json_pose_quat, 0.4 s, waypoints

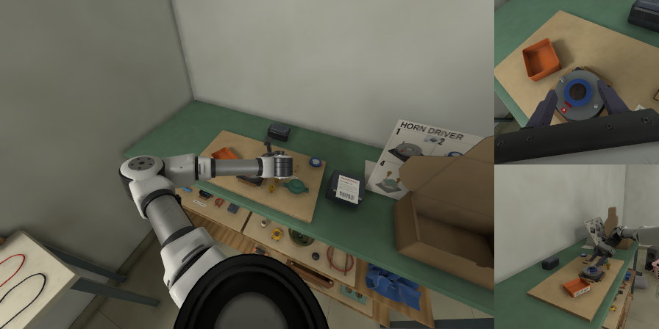R 755 -7 879, 66 34 -68, 45 -89 0, 68. Base. Camera 248 4 1433, 67 3 -74, 5 -100 0
{"arm": {"position": [0.755, -0.007, 0.879], "rotation": [0.096, -0.891, -0.211, -0.391], "gripper": 0.068}, "base": [0.000, 0.000, 0.000]}

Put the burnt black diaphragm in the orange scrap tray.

{"arm": {"position": [0.767, 0.001, 0.848], "rotation": [0.097, -0.890, -0.216, -0.391]}}
